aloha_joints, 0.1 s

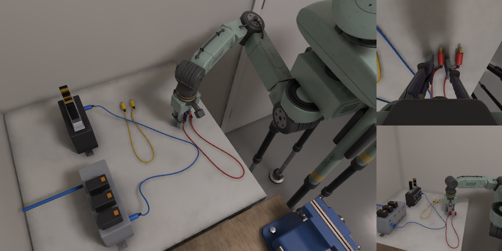R joints 93 102 -74 129 105 -96 109, 550 -175 20, 3 -8 -100, -95 -32 0, 24. Torso joints 579. Base. Camera 804 406 877, -25 -52 -81, -93 35 7
[1.623, 1.778, -1.285, 2.244, 1.834, -1.682, 1.899, 0.20, 0.579, 0.000, 0.000, 0.000]

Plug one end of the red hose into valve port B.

[1.623, 1.777, -1.292, 2.247, 1.831, -1.685, 1.899, 0.00, 0.579, 0.000, 0.000, 0.000]
